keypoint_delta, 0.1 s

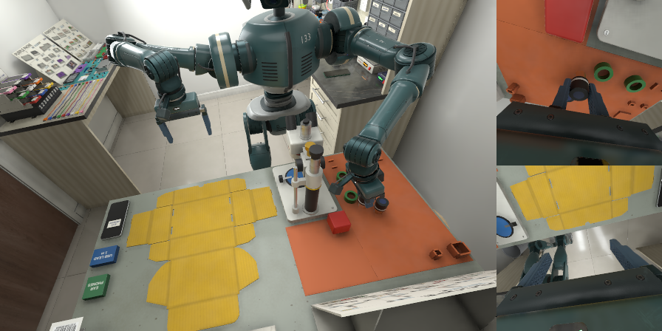R -238 421 547, 0 100 0, -99 0 -15, 110. L 260 601 390, 25 97 3, -18 2 98, 32. Base. Camera 667, -10 73 68, 99 14 0

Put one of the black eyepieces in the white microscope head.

R500500500 L517473549497502455491500518 B500500500
